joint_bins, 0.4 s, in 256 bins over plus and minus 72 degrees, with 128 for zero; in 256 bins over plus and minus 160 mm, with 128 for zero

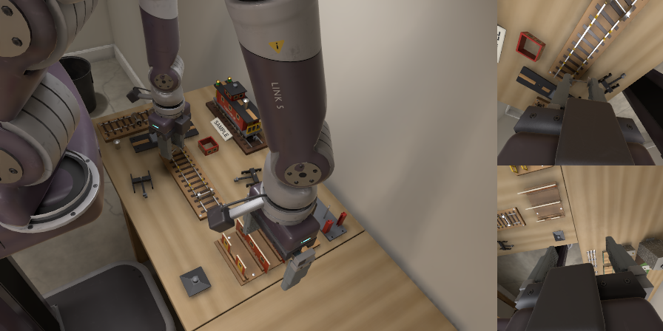R joints 35 21 16 123 0 19 -35, 309 -365 1057, 0 0 -100, 0 -100 0, 94. L joints -26 37 50 91 -7 2 -30, 333 57 882, 0 0 -100, -89 -46 0, 38. Torso joints 849. Base. Camera 89 -555 1563, 42 52 -75, 84 -53 10

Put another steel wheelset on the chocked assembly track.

128 129 127 129 128 127 128 255 112 141 120 106 135 146 96 76 129 128 128 128
